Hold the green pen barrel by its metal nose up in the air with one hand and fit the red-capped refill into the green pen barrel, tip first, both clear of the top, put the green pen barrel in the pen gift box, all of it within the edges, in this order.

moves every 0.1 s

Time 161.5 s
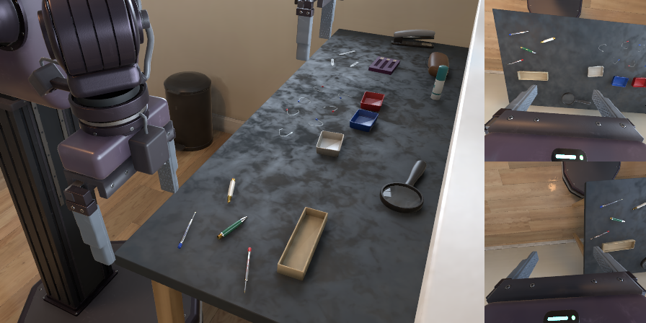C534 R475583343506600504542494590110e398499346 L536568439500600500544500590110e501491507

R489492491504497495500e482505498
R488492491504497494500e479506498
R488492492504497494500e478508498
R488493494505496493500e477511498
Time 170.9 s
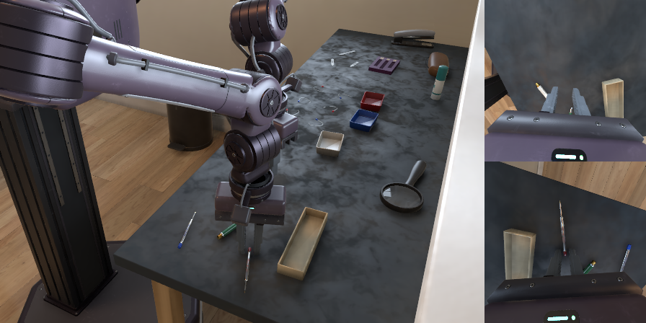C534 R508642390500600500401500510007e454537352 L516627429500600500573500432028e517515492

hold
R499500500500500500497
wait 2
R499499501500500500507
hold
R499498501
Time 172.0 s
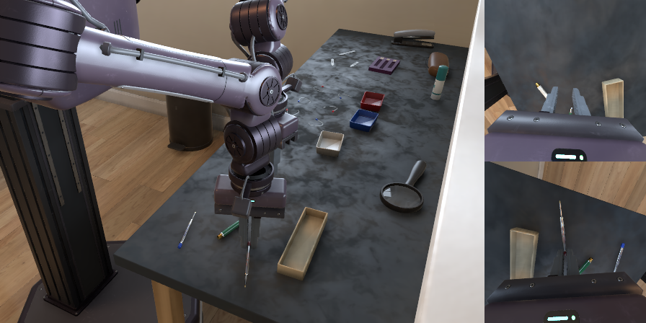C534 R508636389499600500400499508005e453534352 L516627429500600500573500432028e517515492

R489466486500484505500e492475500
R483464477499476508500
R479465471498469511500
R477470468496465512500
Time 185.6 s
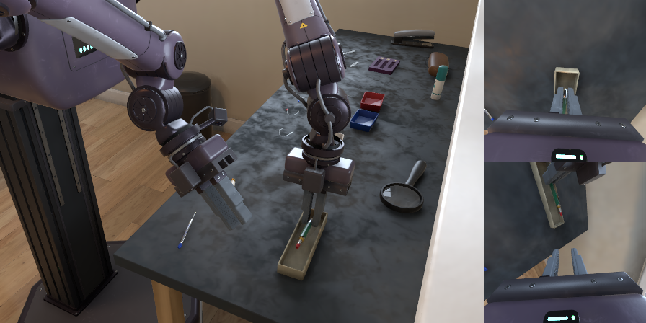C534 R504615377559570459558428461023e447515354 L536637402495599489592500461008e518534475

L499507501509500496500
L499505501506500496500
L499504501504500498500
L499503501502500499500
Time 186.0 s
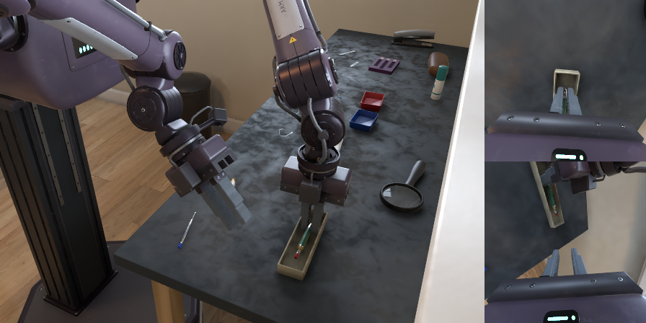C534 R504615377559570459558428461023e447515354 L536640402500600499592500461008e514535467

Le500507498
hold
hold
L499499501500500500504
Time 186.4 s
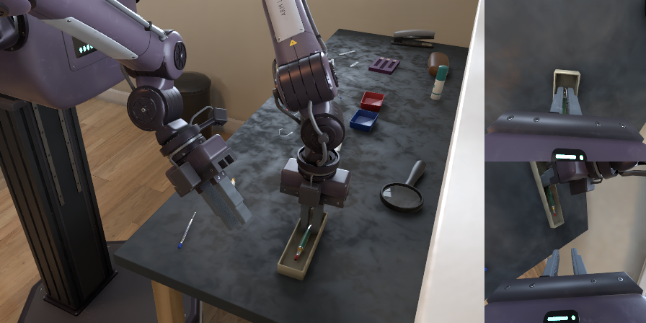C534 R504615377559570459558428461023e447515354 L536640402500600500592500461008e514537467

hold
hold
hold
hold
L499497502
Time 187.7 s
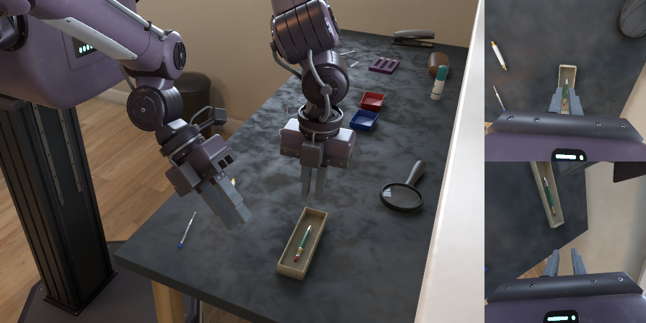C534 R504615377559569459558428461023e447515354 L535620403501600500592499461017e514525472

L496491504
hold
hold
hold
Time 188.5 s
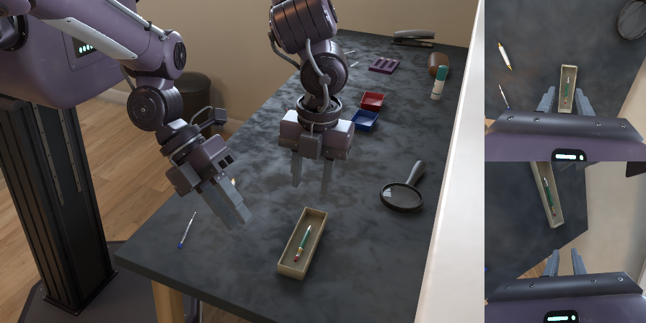C534 R504615377559570459558428461023e447515354 L534618404500600500592500461040e514524473

hold
hold
hold
hold
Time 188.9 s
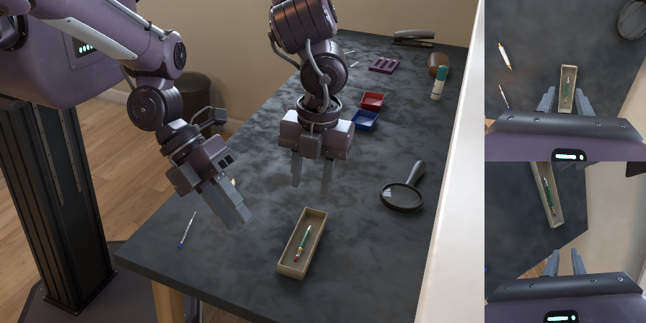C534 R504615377559570459558428461023e447515354 L534618404500600500592500461040e514524473

done
